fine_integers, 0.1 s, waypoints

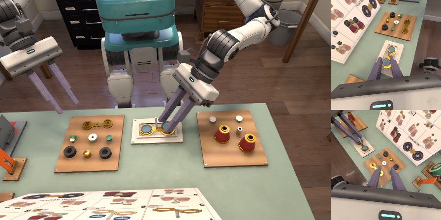R 464 -209 117, 49 38 -79, 62 -79 0, 35. L 504 55 41, 24 -58 -78, -92 -39 0, 29. Base. Camera 890 24 559, -64 5 -76, 11 99 -3
46417,-20893,11696,-26317,-9094,-9091,3519,50373,5542,4137,22177,-14676,7779,2875,0,0,0

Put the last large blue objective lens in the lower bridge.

46419,-20897,11701,-26293,-9019,-9097,3519,50402,5509,3263,22269,-14684,7784,2668,36,5,-3
